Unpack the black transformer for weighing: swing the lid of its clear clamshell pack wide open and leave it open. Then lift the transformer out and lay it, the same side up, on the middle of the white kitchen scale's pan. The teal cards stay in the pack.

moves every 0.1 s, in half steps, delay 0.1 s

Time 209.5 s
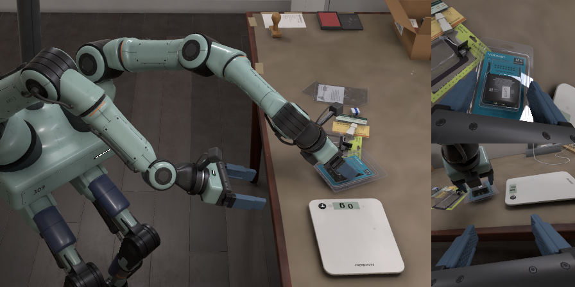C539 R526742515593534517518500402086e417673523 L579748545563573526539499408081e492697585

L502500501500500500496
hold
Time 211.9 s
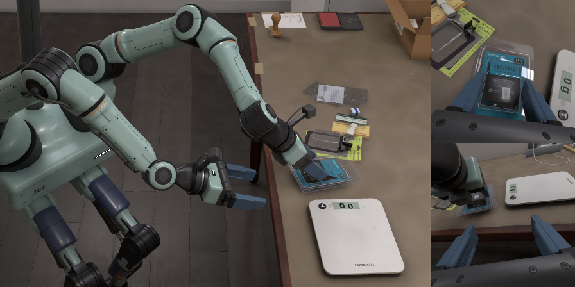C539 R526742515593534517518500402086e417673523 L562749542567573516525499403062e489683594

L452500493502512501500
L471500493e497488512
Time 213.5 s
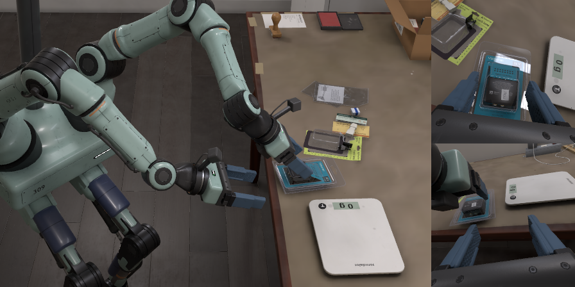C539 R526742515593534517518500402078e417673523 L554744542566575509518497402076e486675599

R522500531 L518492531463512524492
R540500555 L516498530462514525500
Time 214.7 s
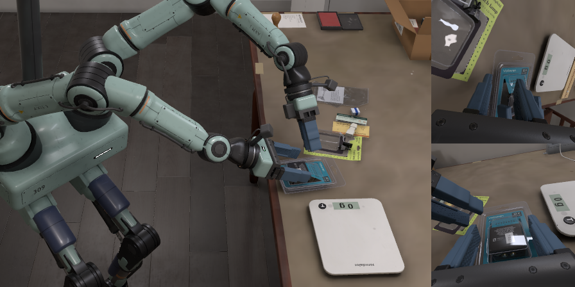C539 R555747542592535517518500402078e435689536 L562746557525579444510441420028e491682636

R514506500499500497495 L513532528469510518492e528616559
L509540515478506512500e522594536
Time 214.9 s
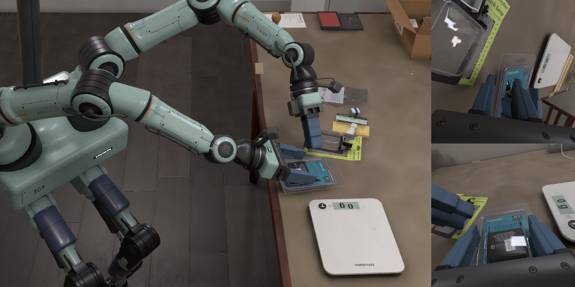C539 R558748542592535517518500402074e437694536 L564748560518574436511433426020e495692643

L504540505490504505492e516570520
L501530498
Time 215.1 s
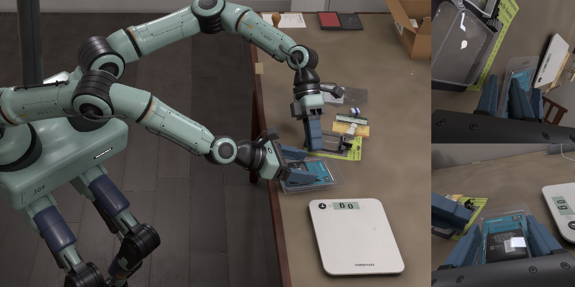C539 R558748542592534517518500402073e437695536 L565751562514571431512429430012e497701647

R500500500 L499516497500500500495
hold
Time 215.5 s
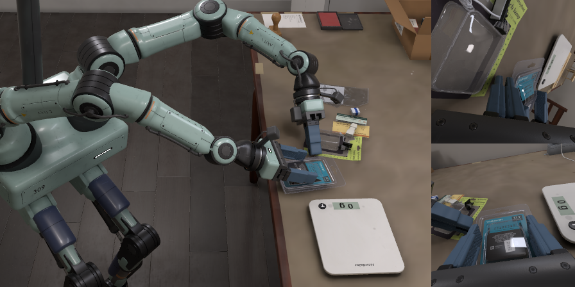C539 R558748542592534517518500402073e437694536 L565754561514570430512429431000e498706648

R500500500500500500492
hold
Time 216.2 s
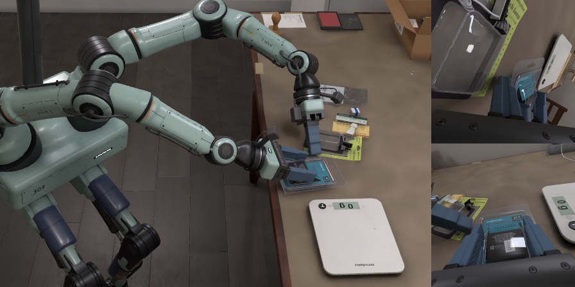C539 R558748542592534517518500402062e437694536 L565754561514570430512429431000e498706648

R500500507 L503500488500502500500
R496500517 L504500483500504500500
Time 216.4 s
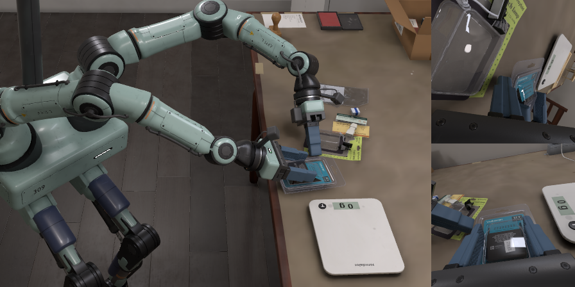C539 R558748542592534517518500402062e437694536 L565755560514570430512429431000e498706647

R496500524 L503500481500508500500
R493500533 L505500474500510500500
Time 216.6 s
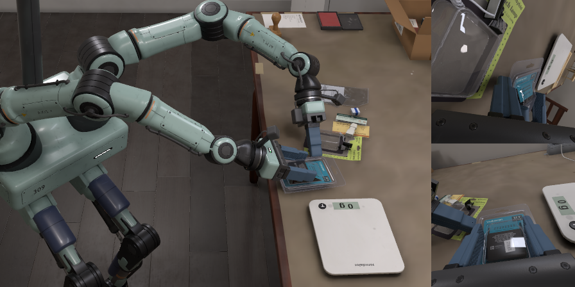C539 R558748542593534516517500401062e437694537 L565755559513571430512429430000e499706646

R492500542502494501500 L504498469500510500500
R491500547 L504496469499508494500
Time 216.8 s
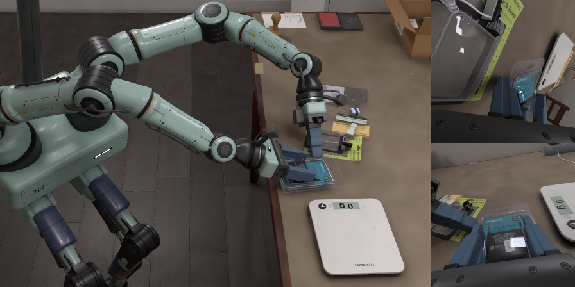C539 R558748542593534513515499401062e437693539 L566755559511571431510430430000e499707645

R492500549 L503494471498506489500
L500494471499504480500
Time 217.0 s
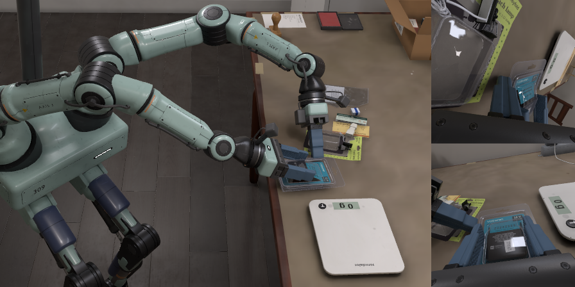C539 R558748542593535511513497401063e437692542 L566755558509572431508431428000e500708643

R494498549 L500492471500502474500
R493496548 L499492473501500469500
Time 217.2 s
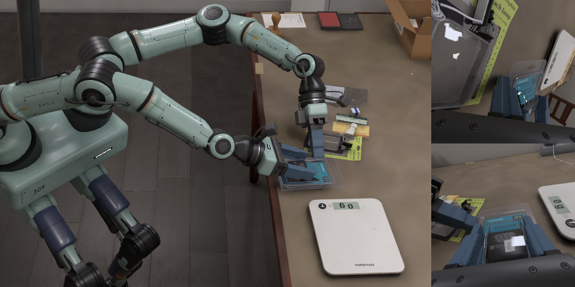C539 R558748542593535510512497401063e437691543 L566755558511572432504431428000e500707643

R495496547 L499492473500502467500
R495494547 L498494475501502469500
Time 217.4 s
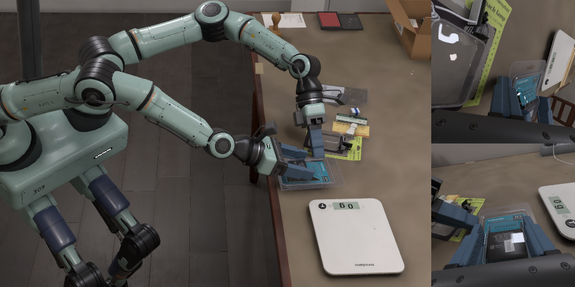C539 R558747542593535510512496401063e437691543 L567755558517572433499432427000e499705645

L499494473500502474500
L496494473498502482500
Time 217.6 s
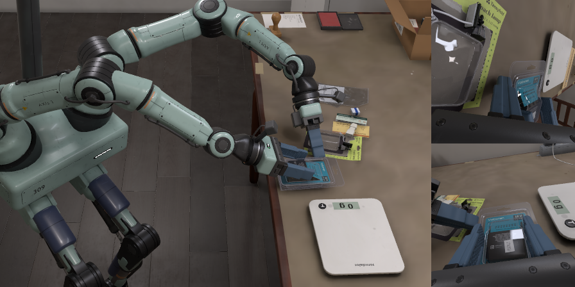C539 R558747542593536509511496401063e437691543 L567754558524571434493434426000e498703646

hold
hold
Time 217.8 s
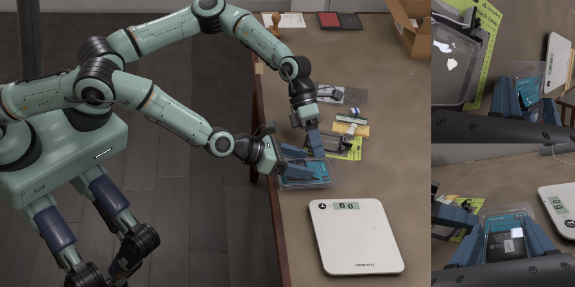C539 R557747542593536509511496401063e437691543 L567754558528571435490435425000e497700647

L494496472
hold
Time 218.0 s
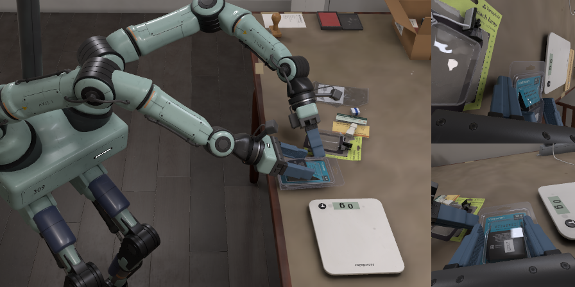C539 R557747542593536509511497401063e437691543 L567754558530570435489435425000e497700647

R497496546 L493496474496504499500
R499498535 L490496486494502506500
R501502520 L487496498490500515500
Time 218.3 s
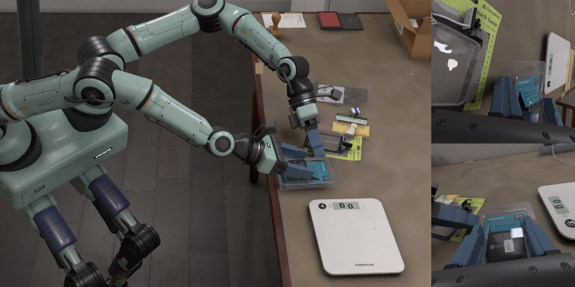C539 R557747542593536509511497401063e437691543 L567754558530570435489435425000e497700647

R503504507 L484496506488498526500
R505506492507490497510 L485498509488496533500
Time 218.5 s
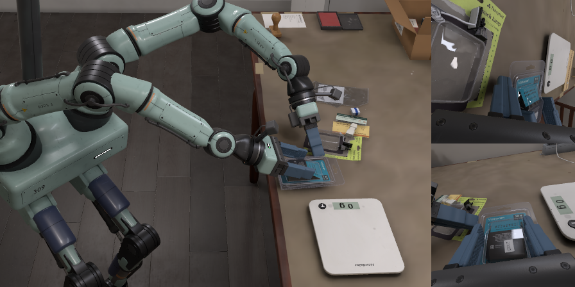C539 R558747543592536513515498401063e437691541 L567754560527570434493433426000e496700648

R505506492504494498508 L487500508488494537500
L493502510491494535500
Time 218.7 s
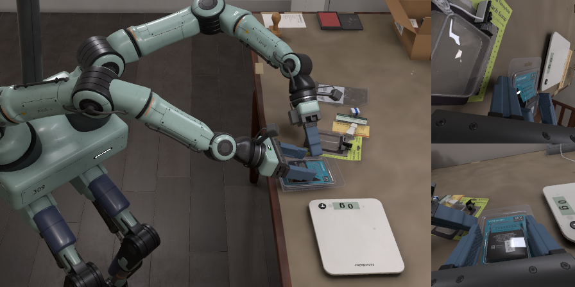C539 R558747543592535516517500401073e437693538 L565754560521570432501430428000e497702649

R501502496500498500500 L497504508494494524500
L499500502497498512500
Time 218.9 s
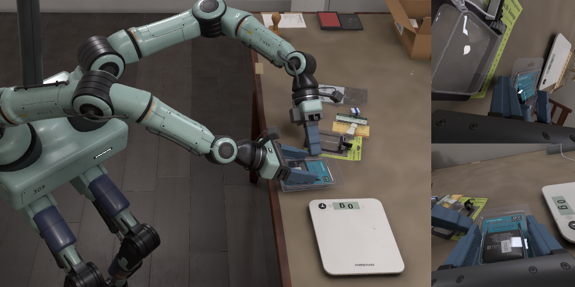C539 R558748542592534517518500402073e437695536 L565754561515571431510429430000e497705649

L498500499
hold
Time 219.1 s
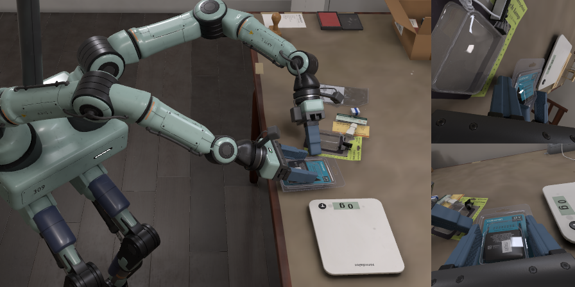C539 R558748542592535517518500402071e437695536 L565754561514570430512429431000e498706648

hold
R498500499500500500492
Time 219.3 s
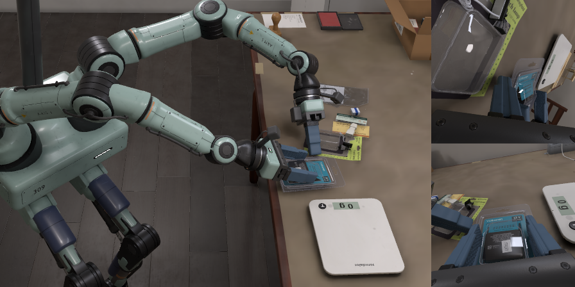C539 R558748542592535517518500402071e437695536 L565754561513570430512429431000e498706648

hold
R500500500500500500492
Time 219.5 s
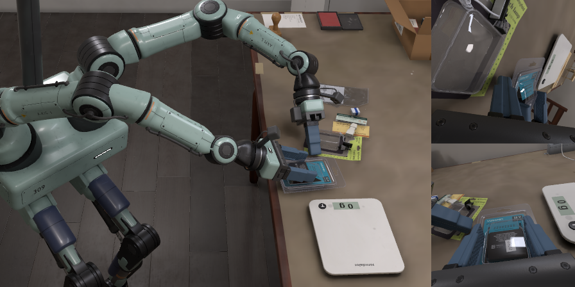C539 R558748542592535517518500402064e437695536 L565754561514570430512429431000e498706648

hold
hold
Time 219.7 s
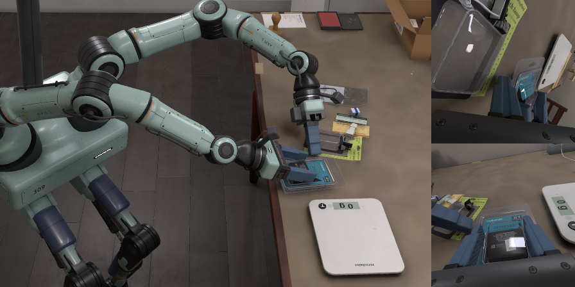C539 R558748542592535517518500402063e437694536 L565754561514570430512429431000e498706648

hold
R500500500500500500492
hold
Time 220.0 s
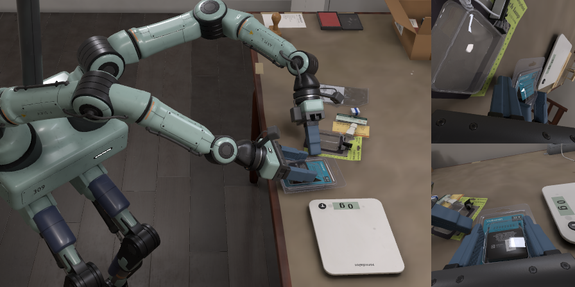C539 R558748542592535517518500402063e437695536 L565754561514570430512429431000e498706648

hold
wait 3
L504500498500504500500
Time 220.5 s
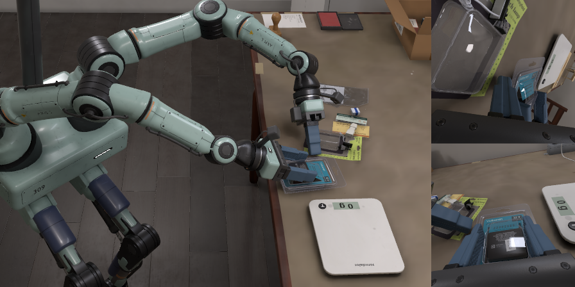C539 R558748542592535517518500402062e437695536 L565754561514570430512429431000e498706648

R499502502 L507500493500508500500
R499502504 L508500488500508500500
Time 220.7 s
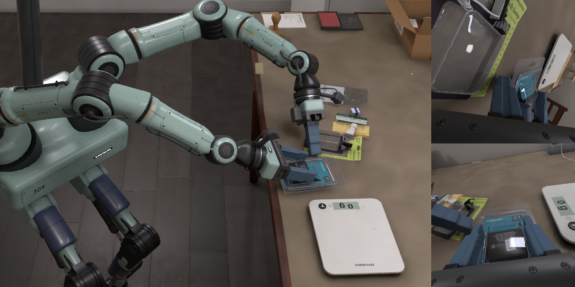C539 R558748542592535517518500402062e437695536 L565754561513570430511429431000e498706648

R499502509 L507500486500506500500
R496502517 L504500483500506500500
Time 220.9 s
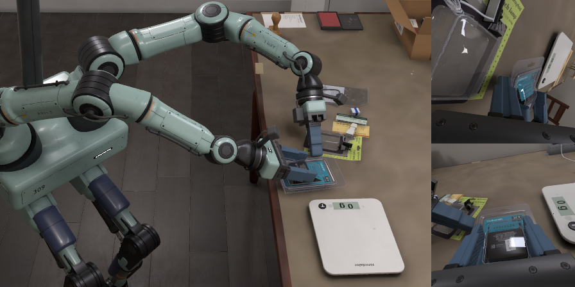C539 R558748542592535517518499402062e437694536 L566754560511570430510429430000e499707646

R495502526 L506500480500508500500
R493502536 L505500474500512500500
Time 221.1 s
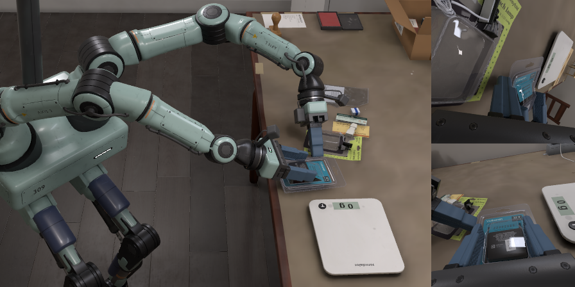C539 R558748542593535515517499401062e437694537 L566754559510571430509429430000e500708645

R491502547 L506500466500512500500
R489502557 L506498461498512499500
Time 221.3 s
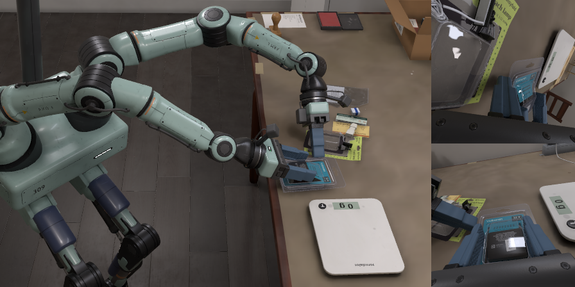C539 R558748542593535512513498401062e437693540 L567754558507571430507430429000e500709643

R488502566 L504498457497512501500
R490502567
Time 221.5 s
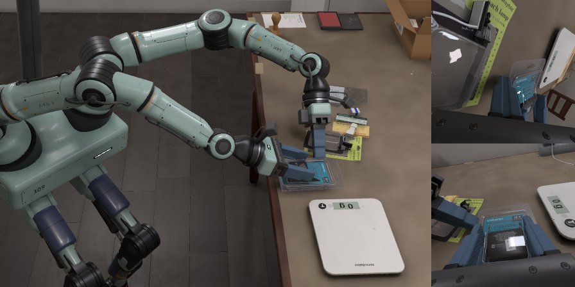C539 R558748542593535508510496401063e437692543 L567755558505572431505431428000e501710640

L499496461
hold
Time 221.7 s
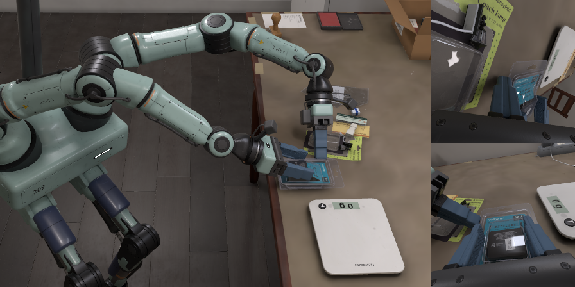C539 R557747543593535507510495401064e437691545 L568755557503573431503431427000e502711637

hold
L497496465492506497500
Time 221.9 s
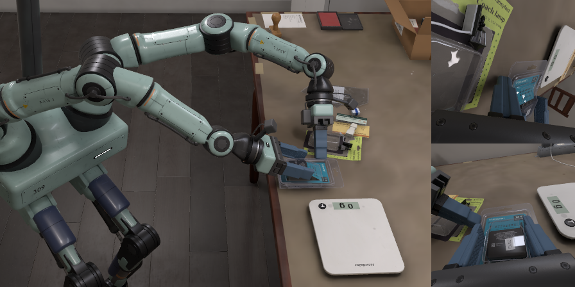C539 R557747543593535507510495401064e437690545 L568755557502573432503432427000e502711636

L497494465493510496500
L497494465494510491500
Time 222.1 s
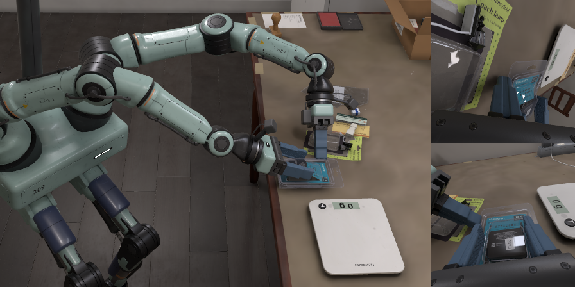C539 R557747543593535507510495401064e437690546 L568755557502573432501431427000e502711636

R496504562 L497494465494506487500
R496504562 L497494465496504481500
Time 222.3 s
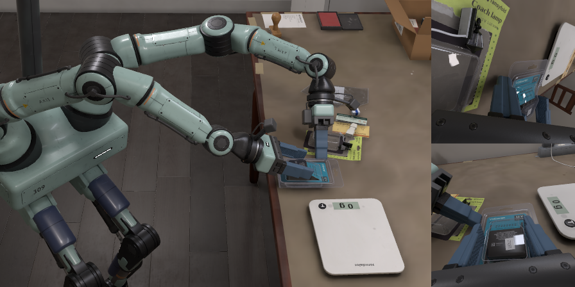C539 R557747543593536507510494401064e437690546 L568755557501573432498432427000e503712635

R496502562 L497494465498502475500
R496500562 L497492465498502470500
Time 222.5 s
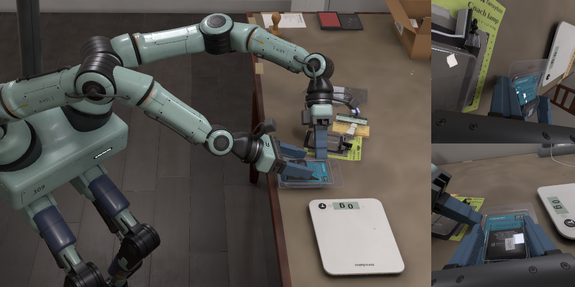C539 R557747543593536507510493401064e437690546 L568755557505573432495433426000e502711636

R497500560 L497492465499504468500
R497500560 L496492466499504468500
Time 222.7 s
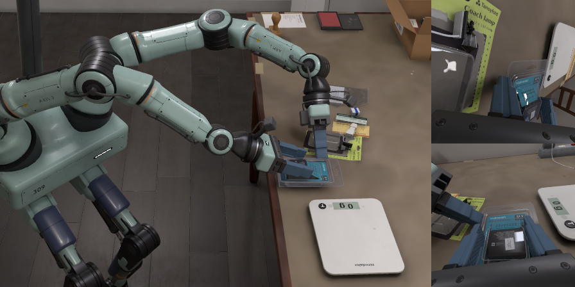C539 R557747543593536507510492401064e437690546 L568754557511574433490434425000e501709639

R497498560 L496494466499504473500
hold
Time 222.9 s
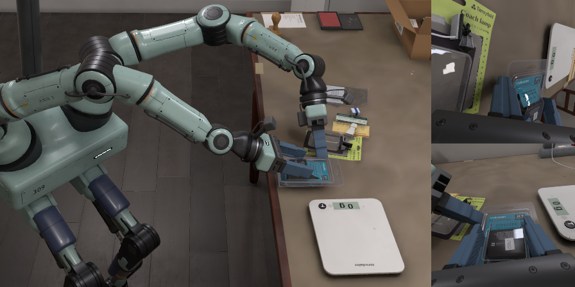C539 R557747543593536507511492401064e437689546 L569754557517574435484437424000e500707641

L494496465495504490500
hold
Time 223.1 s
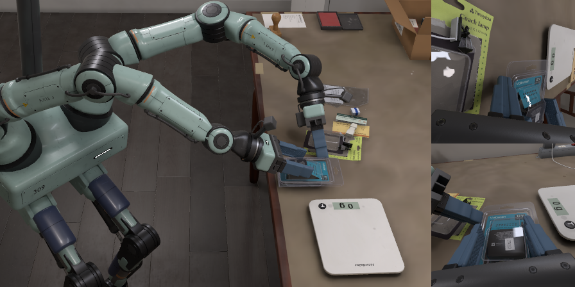C539 R557746543593536507511492401064e437689547 L569754557520574436482438423000e500705642

hold
hold
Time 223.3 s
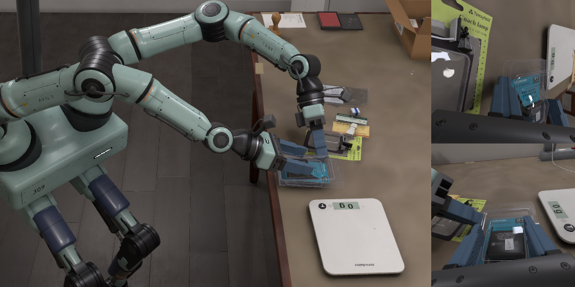C539 R557745544593535507511491401064e437689547 L569754557521574436480439423000e500705642

R499506542521484497500 L491496473490500501500
R501502527523484491500 L490496482489496502500
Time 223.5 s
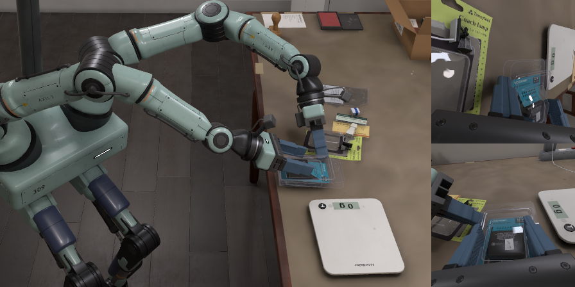C539 R557745544593535507511491401064e437689547 L569754557521574436480439423000e500705642

R503494509522482481500 L492496495485490505500
R503486495516482472500 L496498507487486506500
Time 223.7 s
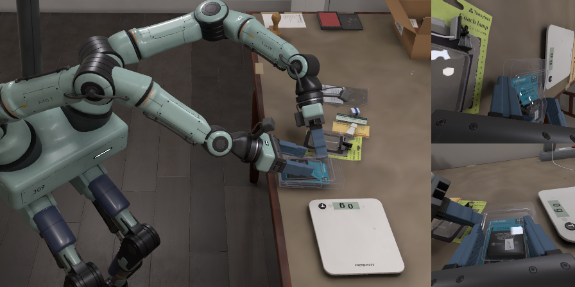C539 R557745543594532510512496401064e437690545 L568753557522573435482437424000e499705643

R500476493514488468500 L500492512487486506500
R494470494512492467523 L503484509492488505500
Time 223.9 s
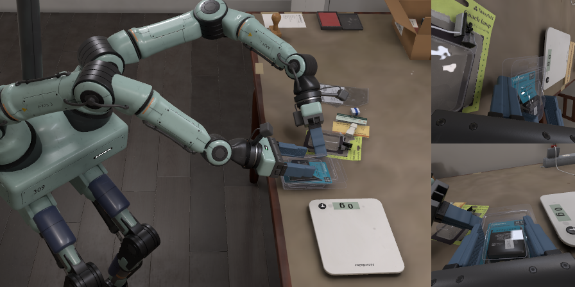C539 R558744542596523515516498401062e437692541 L568753558523571433486434426000e498704646

R493476496508496477500 L501480496
R493486496 L499480483
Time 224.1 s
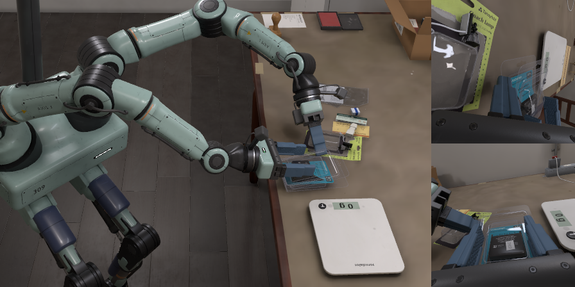C539 R557741542597514518518500402082e437693539 L568752558524569432489432427000e498704647

R483496494 L495488475
R465496491e486468500 L495492475
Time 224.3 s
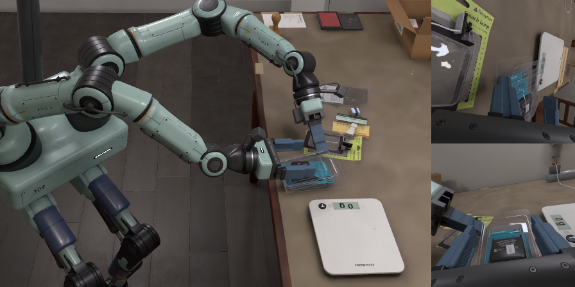C539 R556741541598510518518500402086e437693538 L568750557525569432490432427000e498703646

R435492486e473446494 L489482481
R409488481 L484466487
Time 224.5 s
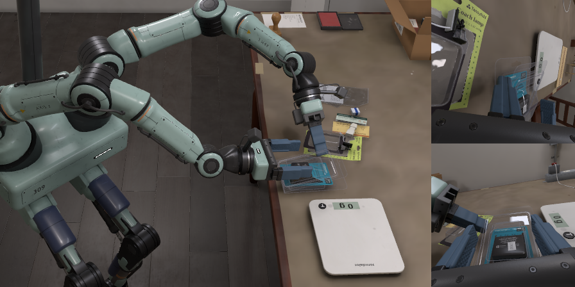C539 R553740541598510519519500402086e436691538 L568749555525569432490432427000e498702645

R392482472 L477444492
R385474463 L468426494
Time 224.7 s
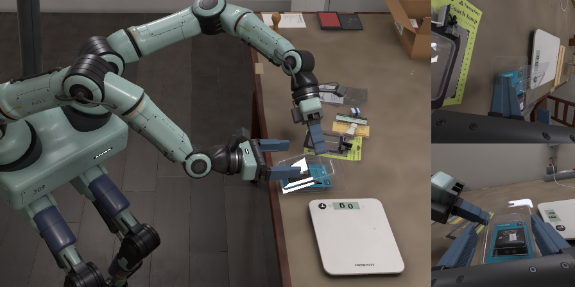C539 R545739539598510518519500402086e433686537 L566746554525569432490432427000e498700645

R390462452499500502500 L459414493
R398452440 L452412493
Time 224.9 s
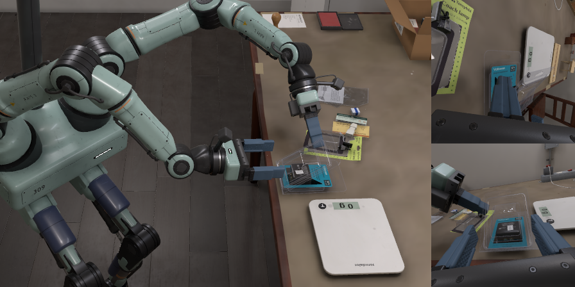C539 R536737536598510518518500402086e428679535 L564740553525569432490432427000e496696645

R412440430499500504500 L439418491504498501500
R423434424499500504500 L428428489507496500500
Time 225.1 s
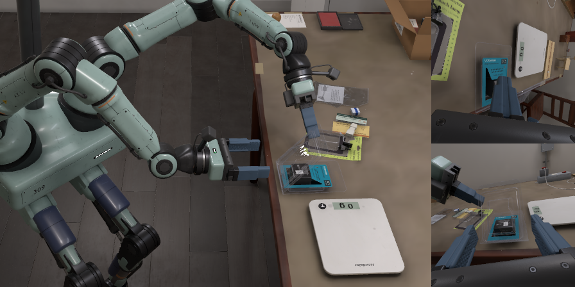C539 R527733531598511518518500402086e421673531 L560732553525569432490432427000e493691646

R431426419498500506500 L415444487513496502500
R433426416498500506500 L409462486515494503500
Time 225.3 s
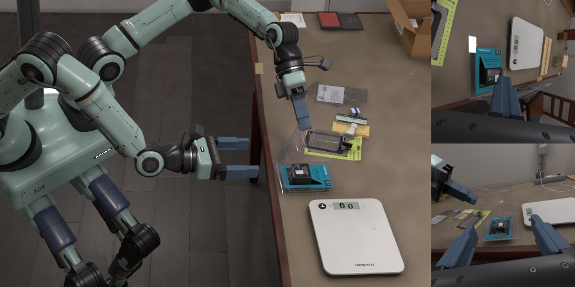C539 R521727525598512518518500402086e414667528 L553726552526571434491434425000e489684646

R435424417e414456475 L403482484518494505500
R435426417499500504500 L398500484519494503500
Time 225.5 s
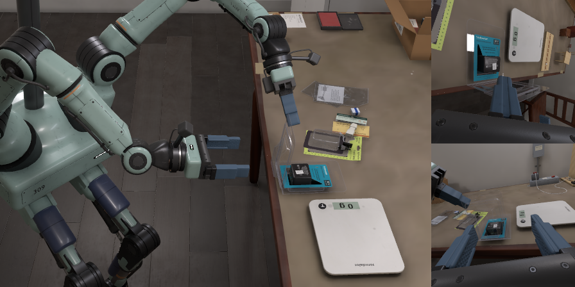C539 R515721518597514518518500402086e407663524 L545723551527574438493437422000e484676646

R439428422499500504500 L397520483522494503500
R446432426499500504500 L399540482522492503500
